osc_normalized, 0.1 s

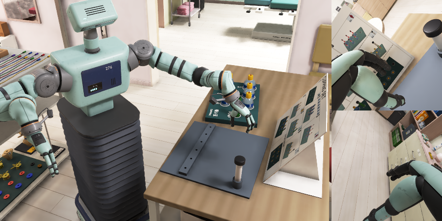R 428 -366 231, 0 0 -100, 100 0 0, 81, tips 13 -10 103, 18 89 104, 3 90 105. L 630 323 185, -1 0 -100, -94 -34 1, 52, tips 12 -7 104, 20 -72 105, 5 -72 106. Base. Camera 1306 -507 925, -69 48 -53, 59 81 -3

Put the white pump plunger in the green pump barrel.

[0.000, 0.000, 0.000, 0.000, 0.000, 0.000, -1.00, 0.000, 0.000, 0.000, 0.000, 0.000, 0.000, 0.000, 0.000, 0.000, 0.098, -0.106, 0.013, -0.003, 0.003, -0.058, -0.29, 0.000, 0.000, 0.000, 0.000, 0.000, 0.000, 0.000, 0.000, 0.000, 0.000, 0.000, 0.000]
